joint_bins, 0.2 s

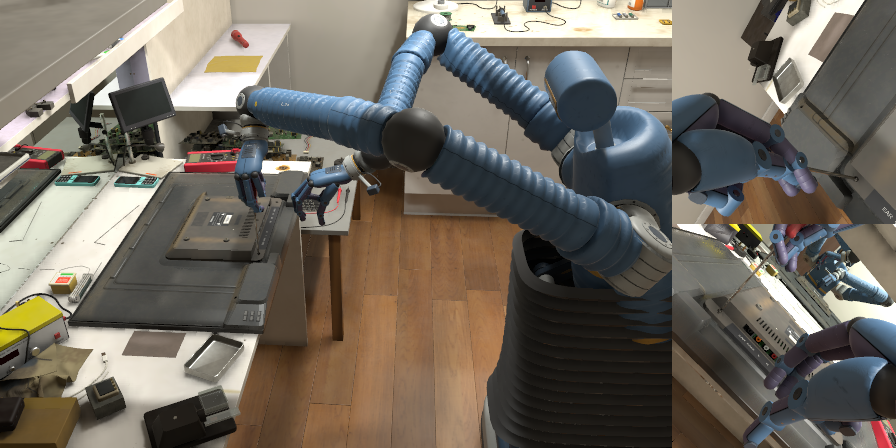R joints 141 31 -118 120 48 -63 98, 767 -16 87, 34 5 -94, 93 13 34, 35, tips 15 17 144, 24 66 142, 7 66 142, -8 32 70. L joints 141 8 -125 66 107 -109 121, 882 80 171, -16 2 -99, -12 -99 0, 0, tips 15 -49 143, 23 -36 139, 5 -45 142, -9 -36 58. Torso joints 119. Camera 533 1428 952, 10 -85 -52, -99 -10 -3

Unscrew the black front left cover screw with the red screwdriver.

129 128 128 128 128 128 128 76 128 128 128 128 128 128 128 128 128 128 128 128 126 114 106 99 172 112 168 0 128 128 128 128 128 128 128 128 128 128 128 128 127
